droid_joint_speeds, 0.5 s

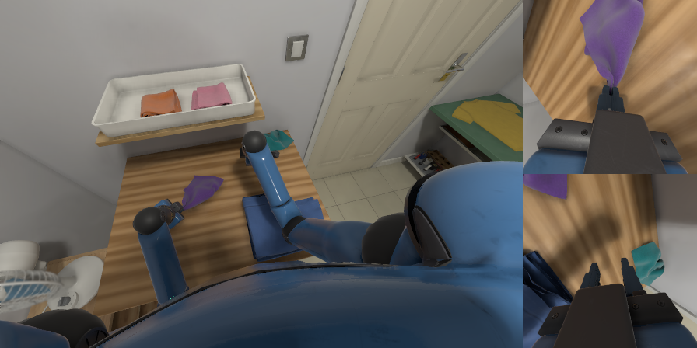R joints -17 18 112 -8 -105 -65, 573 -94 898, 44 0 -90, 88 -19 43, 41. L joints 6 -12 134 3 -92 -67, 438 239 837, 50 0 -87, -77 -47 -44, 4. Torso joints 592. Base. Camera 98 -18 1505, 53 -14 -84, -26 -97 0

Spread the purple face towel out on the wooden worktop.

[-0.01, 0.01, -0.01, -0.01, -0.01, -0.02, 0.57, 0.01, -0.02, 0.01, 0.01, 0.03, -0.01, 0.98, 0.000, 0.000, 0.000, 0.000]
